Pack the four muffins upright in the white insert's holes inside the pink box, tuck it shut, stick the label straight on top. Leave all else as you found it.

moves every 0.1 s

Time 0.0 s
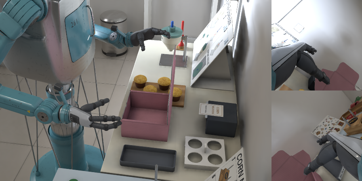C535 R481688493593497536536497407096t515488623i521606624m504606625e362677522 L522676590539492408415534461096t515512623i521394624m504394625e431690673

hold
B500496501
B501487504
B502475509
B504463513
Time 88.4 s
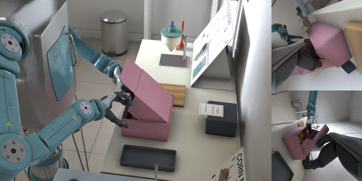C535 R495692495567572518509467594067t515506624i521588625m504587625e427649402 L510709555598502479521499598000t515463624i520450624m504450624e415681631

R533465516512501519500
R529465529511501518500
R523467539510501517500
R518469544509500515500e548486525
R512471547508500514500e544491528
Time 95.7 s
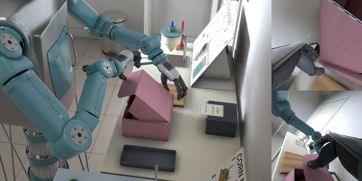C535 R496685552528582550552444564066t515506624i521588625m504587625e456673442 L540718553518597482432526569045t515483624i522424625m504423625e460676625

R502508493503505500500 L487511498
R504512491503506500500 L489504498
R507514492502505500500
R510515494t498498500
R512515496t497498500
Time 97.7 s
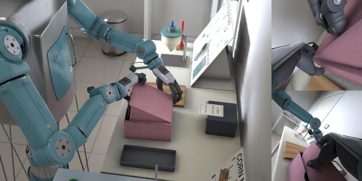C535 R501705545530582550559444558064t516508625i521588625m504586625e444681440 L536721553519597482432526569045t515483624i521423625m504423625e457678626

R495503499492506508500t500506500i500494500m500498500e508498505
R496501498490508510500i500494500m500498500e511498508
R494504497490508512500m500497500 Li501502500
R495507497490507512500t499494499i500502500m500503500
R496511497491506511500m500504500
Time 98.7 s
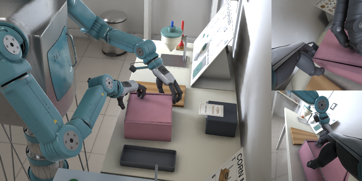C535 R497716543514596526579474555067t515506625i521587626m504589625e448681447 L536721553519597482432526569045t515483624i521424625m504423625e457678626

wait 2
Rm500498501
Ri500498500 Lt500499500i500502500m500501500
R499495500t500506500i500493500m500493500 L505496503i500501500m500500501
R498483500499499501500t500511500i500487500m500488500 L511489507t501493499i500505499m500502499
R501475492497493500500t500511500i500488500m500488500 L512477506499499499500t500497500i500503500m500503500
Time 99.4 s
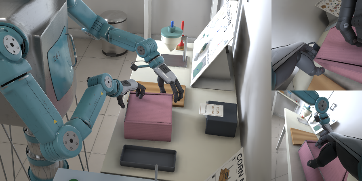C535 R497713542513596526579474555056t515511625i521580625m504583625e449681447 L538719554519596482432526569042t515482624i521425625m504424625e458677626

R504475480493485498500t500510500i500488500m500488500 L509466502499497499500t501495500i500504500
R507482466490481497500t500510500i500495500m500490500 L511468491496491495500t500502501i500499501m500500501
R510489457489479497500t500508500i500495500m500495500e520454458 L516480481493483490500t500499500i500501500m500501500
R511495452490479497500t500504500i500498500m500496500e514452457 L520496473490478487500t500501500i500499500
R512497449490481497500m500499500 L523506469489476486500t500499500m500502500
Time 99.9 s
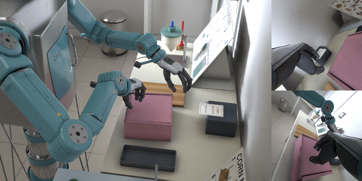C535 R501705525512598514556482581031t515524625i521569625m504570625e459662429 L546707548534591478424541550037t515479624i521428625m504426625e456683617

R511499449491482498500t501507498i500495499m500496499 L524516468490476486500e474531423
R511499451491483498500t500501500i500499500m500499500 L525520469490477487500e475520414
R511499452492484498500i500501500 L524521472493483490500i500501500e487507424
R511499451492486498500 L523519478497491495500e505497452
R510498456495490499500 L519512487e513494479
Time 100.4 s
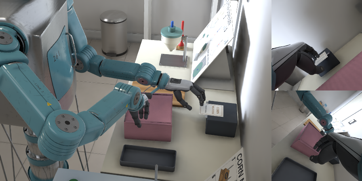C535 R507704498515599502529493595028t515525625i521568625m504568625e457643414 L560715534557580481422560517036t515478624i521428625m504428625e449691581

R508498465497495500500 L510506495
R505498478
hold
R500500499500500500500
hold
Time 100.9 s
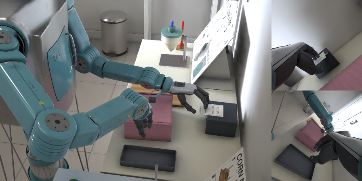C535 R509704488515599501525496597028t515525625i521569625m504568625e454639410 L562717533557580481422560517036t515478624i521428625m504428625e451690579

hold
hold
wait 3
L505501500e506498502
L512501500e513495503
L516500499e518493503
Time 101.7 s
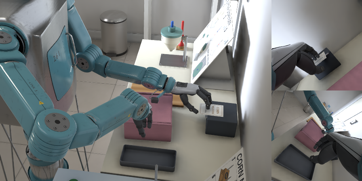C535 R509704488515599501525496597028t515525625i521569625m504568625e454639410 L565717533557580481422560517036t515478624i521428625m504428625e454689580

L514500497e517493502
L509500498e510496501
Le504498501
hold
hold
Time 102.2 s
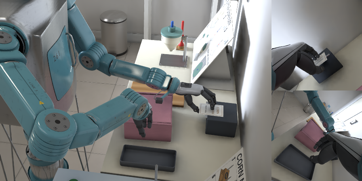C535 R509704488515599501525496597028t515525625i521569625m504568625e454639410 L568717532557580481422560517036t515478624i521428625m504428625e459687580

hold
L500499500t500495500i500505500m500505500
L499498500
L499498500i500505500m500505500
L499498501t500496500i500506500m500505500
L499498501t500496500i500505500m500505500
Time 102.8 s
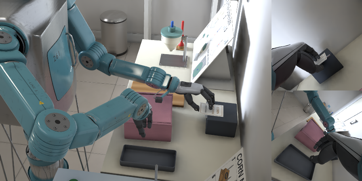C535 R509704488515599501525496597028t515525625i521569625m504568625e454639410 L568716532557580481422560517023t516473624i521435626m504434626e459688581

L499498500t500496500i500506500m500505500
L499498499t500496500i500506500m500505500
L499498500t499496500i500506500m500505500
L499498500t499496500i500506500m500506500
L499498500t500496500i500506500m500506500
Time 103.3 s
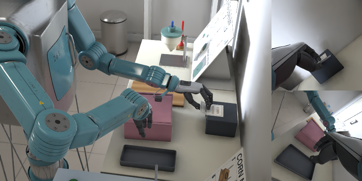C535 R509704488515599501525496597028t515525625i521569625m504568625e454639410 L568715532557580481422560517009t515467624i521444626m504442626e458688582

L499498500t500495500i500506500m500506500
L499498500t500495500m500506500
L499497500t500495500i500503499
Lt500495500
L499498500t500494499
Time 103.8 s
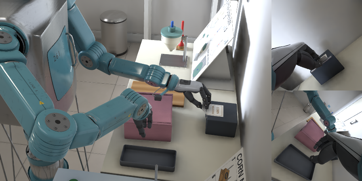C535 R509704488515599501525496597028t515525625i521569625m504568625e454639410 L567714532557580481422560517000t515462625i521448626m504448626e458688582

L499498501t500495498i500505498m500503498
L499491501t501494498i500507498m500504498
L497483501
L495474501
L494470501e504498516
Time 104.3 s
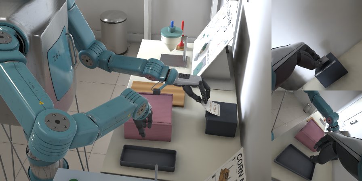C535 R509704488515599501525496597028t515525625i521569625m504568625e454639410 L566706532557580481422560517000t515462625i522450625m504449626e458688585

L493466501t500493498e510496523
L488466502500500499500m500502499e511494527
L474473501500498498500e499499526
L459482500500497496500e480507517
L449491499500496495500e463515506
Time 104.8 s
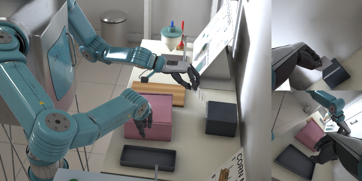C535 R509704488515599501525496597028t515525625i521569625m504568625e454639410 L552692533561577483424563515000t515462625i522450625m504449626e458688597

L447496499501495494500e460514505
L447500499501495494500e461511506
L446502499501495494500e457509504
L446504499501495494500e451508499
L448505498501495494500e456505501
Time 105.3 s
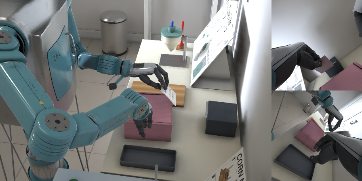C535 R509704488515599501525496597028t515525625i521569625m504568625e454639410 L524692533570571490430571509000t515462625i522450625m504449626e435694599

L458509498501496495500e467502504
L471511499501497497500
L486508500
L495503500
hold
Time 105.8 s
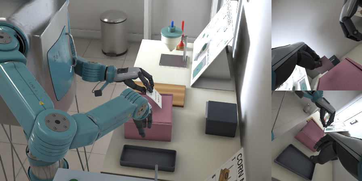C535 R509704488515599501525496597028t515525625i521569625m504568625e454640410 L514695533573568493432573507000t515462625i522450625m504449626e425694600

hold
hold
hold
R504501511 L502504500497502503500
R508502524 L504508500494503505500
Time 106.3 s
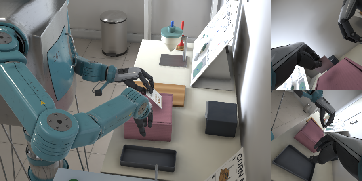C535 R510704491515599501525496597028t515525625i521569625m504568625e455640411 L514696532571570490431572507000t515462625i522450625m504449626e425694600

R512502538 L504512501493503505500
R515502545 L502514501495502504500
R516501549 L497515500498502503500
R517501549 L492516500499501501500
R516502549 L490516501
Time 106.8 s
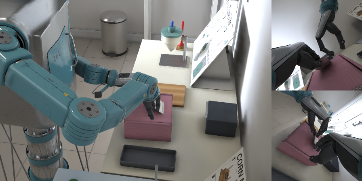C535 R518705514514599501525496597028t515525625i521569625m504568625e469645428 L513704532567572483427569504000t515462625i522450625m504449626e423694603

R516503548500499500500 L490516501
R514506543e518504540 L491516501
R511509535e513504535 L492515501
R507513520e505506521 L495509500
R503514507e500507510 L497503500
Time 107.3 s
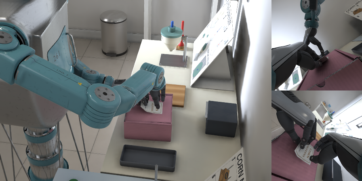C535 R524710532514599500524496597028t515525625i521569625m504568625e477648447 L509711533567572483427569504000t515462625i522450625m504449626e419693604

R501515500
R500513500 Lt501493497i499505498
R499509500 L500500500
hold
Rt501502499
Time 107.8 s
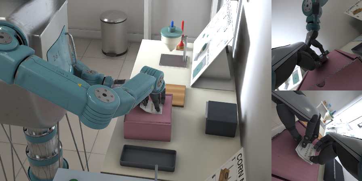C535 R524712532514599500524496597029t514524625i521569625m504568625e477649448 L509711533567572483427569504000t515462624i521450625m504449626e419693604

hold
Rt501502500
R500506500501500500500 Lt501497499i500502499m500501499
L500499500t500500501i500501500m500501500
Rt501503500 Lt500501500i500499500m500499500
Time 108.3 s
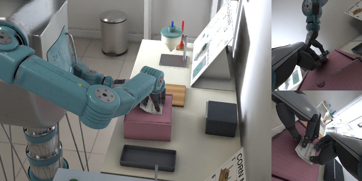C535 R524712532515599500524496597030t515524624i521569625m504568625e477649449 L509710533567572483428569504000t515463625i522450626m504449626e419693604

Lt500502500i500498500m500498500
Li500495501m500497500
Rt501504500 Lt500502499i500495500m500496500
Lt501508500i501484501m500490500
Lt501509500i500483500
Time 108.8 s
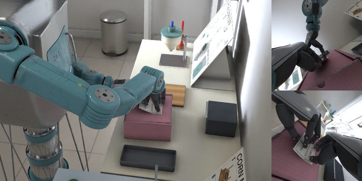C535 R524712532515599500524496597029t515524625i521569625m504568625e477649449 L509710533567572483427569504010t515467624i521444627m504442625e419693604

Rt501505500 Lt501509500i500488499
R499507499 Lt500507500i500497499
Lt500501500
Lt500498500i500502500
Rt502505499
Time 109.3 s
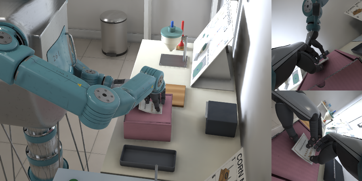C535 R524712532515599500524496597029t515525625i521569625m504568625e477649448 L509710533567572483427569504020t515473624i521437625m504437626e419693604

R500506500 L501500501t500498500
L501499500t500497500
L501499500
R499505500 L501499500
hold
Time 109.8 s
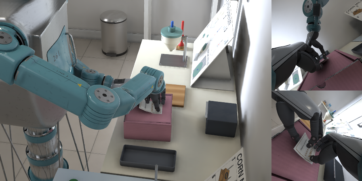C535 R524712532515599500524496597027t515526624i521569625m504568625e477649448 L509710533567572483427569504017t516469624i521437625m504437626e419693604

hold
hold
L495499501t499506500i500494500m500494500
L490498502t499511500i500488500m500488500
L488498502t500516500i500484500m500484500e494498505
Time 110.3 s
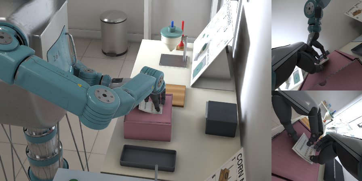C535 R524712532515599500524496597027t515526624i521569625m504568625e477649448 L506709533567572483427569504032t515476624i521430625m504429626e418693605

Rt502503500 L488498503t500517500i500483500m500483500e494498506
L491495509i500489500m500489500e494497510
L496490518500500501500e495495517
L504484531502502506500t500505500e505491530
L512479540503504510500t500501500e519486543
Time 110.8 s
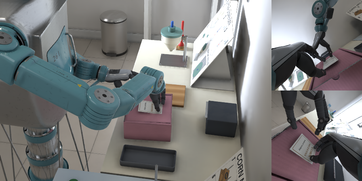C535 R524712532515599500524496597027t515526624i521569625m504568625e477650448 L504704543563576483424564507060t515491624i521416626m504416626e416690613

Rt502502500 L519476544504507514500
L523477544505508517500
L523477543506509518500
L521478541505508517500
L516481534503506513500e533453541
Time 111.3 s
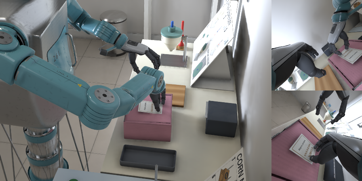C535 R524712532515599500524496597028t515526625i521569625m504568625e477649448 L514692565537591484411540523060t515491624i521416626m504416626e438674640

L511485526502504509500e520461530
L505492514e509478516
L502498505e503494505
Rt502502499
hold
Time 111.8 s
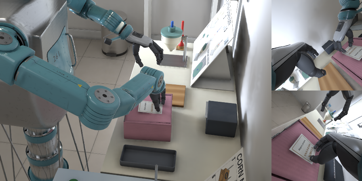C535 R524712532515599500524496597027t515526624i521569625m504568625e477650448 L516689570532594484410535526060t515491624i521416626m504416626e443663648

hold
R494504500
R489504501t502502500
R487504501
R486503500t503499501
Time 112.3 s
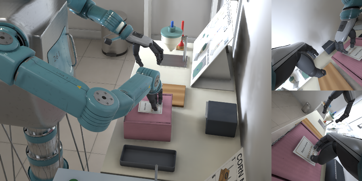C535 R520713532515599501524496597025t514528623i521569625m504568625e476650447 L516689570532594484410535526060t515491624i521416626m504416626e443663648

R486503500
R486503500t503497501
R486504500
R486503500t503496501
R486503500
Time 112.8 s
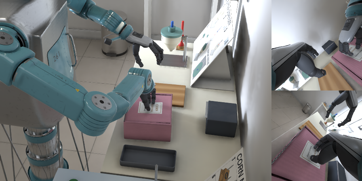C535 R514713533515599501524496597026t515527624i521569625m504568625e474652444 L516689570532594484410535526060t515491624i521416626m504416626e443663648

R486503500t503496501
R486503500t504496501
R487503500e497501496
hold
R496503499500501500500
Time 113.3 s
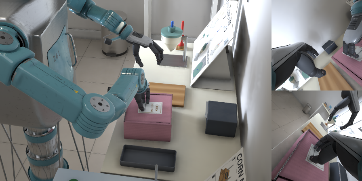C535 R509713533515599501524496597028t515525624i521569625m504568625e473652443 L516689570532594484410535526060t515491624i521416626m504416626e443663648

Rt503497501
hold
hold
R499493499500500501500t503491500i500506500m500506500
R499482497501501501500t503484500i500511500m500512500
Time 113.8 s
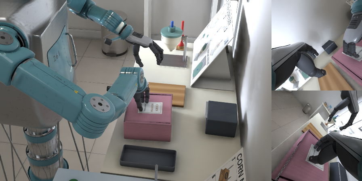C535 R508711533515599501524496597036t518520625i521571625m504571625e473652443 L516689570531594484410535526060t515491624i521416626m504416626e443663648

R499472491504505500500t500484499i500515500m500515500
R497471483507509500500t498491499m500511500
R496475475510514501500t497497500
R496481469513518501500
R495485466514519501500t499501500
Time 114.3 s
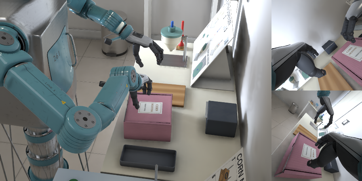C535 R507698522515598514546481587061t515508625i521584625m504584625e466652429 L516689570531594484410535526060t515491624i521416626m504416626e443663648

R494486464514519501500
R494486464514519501500
R494486465513518501500
R495487470509512501500
R496488477
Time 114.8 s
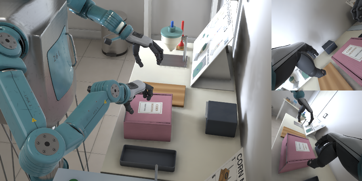C535 R504690505520594529568466565060t515509624i521584625m504584625e445654412 L516689570532594484410535526060t515491624i521416626m504416626e443663648

R498493487
hold
hold
hold
hold
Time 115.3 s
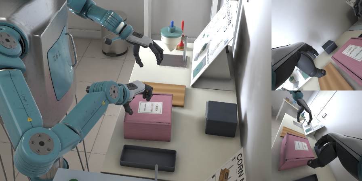C535 R504689503520594529568466565060t515509624i521584625m504584625e443652409 L516689570532594484410535526060t515491624i521416626m504416626e443663648

hold
hold
hold
hold
hold
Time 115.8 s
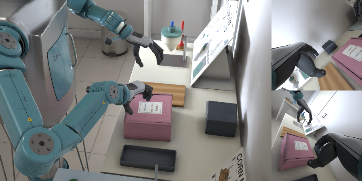C535 R504689503520594529568466565060t515509624i521584625m504584625e443652409 L516689570532594484410535526060t515491624i521416626m504416626e443663648

done
